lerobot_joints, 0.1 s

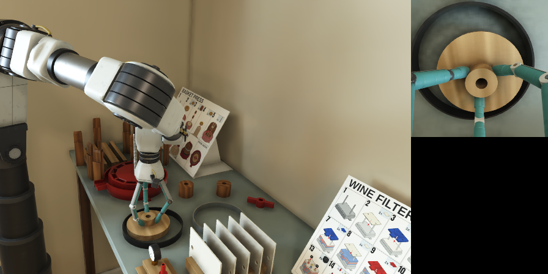R joints 70 90 -107 124 -113 61 98, 255 -364 34, 0 1 -100, -54 84 1, 35, tips 0 -22 198, 21 13 199, -21 12 199. Torso joints 492. Base. Camera -320 -1073 674, 70 61 -37, 67 -74 6
{"j1.pos": 70.5, "j2.pos": 89.5, "j3.pos": -106.9, "j4.pos": 124.5, "j5.pos": -112.8, "j6.pos": 60.9, "j7.pos": 98.2, "grip.pos": 20, "thumb_x.pos": 0.0, "thumb_y.pos": -22.0, "thumb_z.pos": 198.1, "index_x.pos": 21.4, "index_y.pos": 13.3, "index_z.pos": 199.0, "middle_x.pos": -21.0, "middle_y.pos": 12.0, "middle_z.pos": 198.6, "t1.pos": 491.7, "forward.pos": 0.0, "left.pos": 0.0, "turn_left.pos": 0.0}

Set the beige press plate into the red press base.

{"j1.pos": 73.3, "j2.pos": 93.3, "j3.pos": -102.6, "j4.pos": 128.7, "j5.pos": -108.6, "j6.pos": 67.0, "j7.pos": 96.4, "grip.pos": 12, "thumb_x.pos": 0.0, "thumb_y.pos": 2.0, "thumb_z.pos": 190.1, "index_x.pos": -12.0, "index_y.pos": -7.0, "index_z.pos": 184.3, "middle_x.pos": 12.2, "middle_y.pos": -6.4, "middle_z.pos": 184.2, "t1.pos": 491.8, "forward.pos": 0.0, "left.pos": 0.0, "turn_left.pos": 0.0}
